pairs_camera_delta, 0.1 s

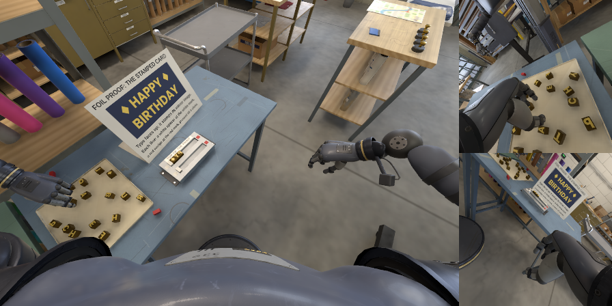R 311 53 605, -5 51 86, -93 -34 15, 21, tips 15 22 125, 15 72 126, 7 43 74, -10 40 66, -21 39 59. L -544 164 575, 6 53 85, -96 -21 20, 21, tips 15 -21 125, 15 -72 126, 6 -43 74, -10 -40 66, -21 -39 60. Base. Camera 676, 0 -52 -85

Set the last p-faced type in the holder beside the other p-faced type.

R: position x=+0 y=+0 z=+0 grip=+1 thumb thumb_x=+0 thumb_y=+0 thumb_z=+0 index index_x=+0 index_y=+0 index_z=+0 middle middle_x=+0 middle_y=+0 middle_z=+0 ring ring_x=+0 ring_y=+0 ring_z=+0 little little_x=+0 little_y=+0 little_z=+0 | L: position x=-44 y=+43 z=-17 rotation rx=+0.0 ry=+2.5 rz=+4.9 grip=-1 thumb thumb_x=+0 thumb_y=+0 thumb_z=+0 index index_x=+0 index_y=+0 index_z=-1 middle middle_x=-1 middle_y=+0 middle_z=+0 ring ring_x=+0 ring_y=+0 ring_z=+0 little little_x=+0 little_y=+0 little_z=+0 | base forward=+0 left=+0 turn_left=+0.0
